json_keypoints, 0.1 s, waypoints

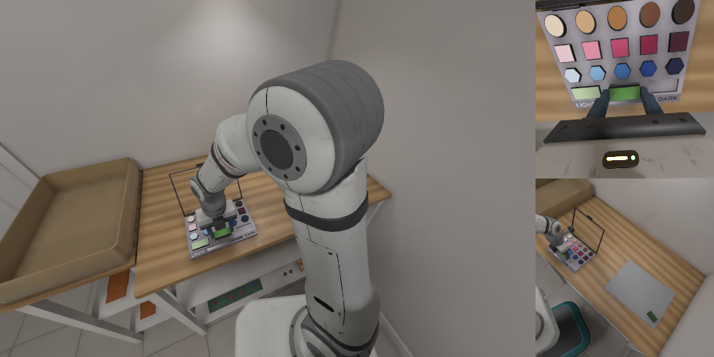R 363 263 838, 0 1 -100, 31 -95 -1, 55. Base. Camera 6 142 1408, 72 -7 -69, -9 -100 0
{"arm": {"points": [362.6, 262.7, 958.4, 351.6, 299.2, 838.6, 374.5, 227.7, 838.2]}, "base": [0.0, 0.0, 0.000]}

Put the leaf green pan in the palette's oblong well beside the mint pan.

{"arm": {"points": [360.5, 262.4, 950.4, 350.2, 297.1, 830.7, 371.9, 230.2, 830.1]}, "base": [-0.9, 0.1, 0.001]}
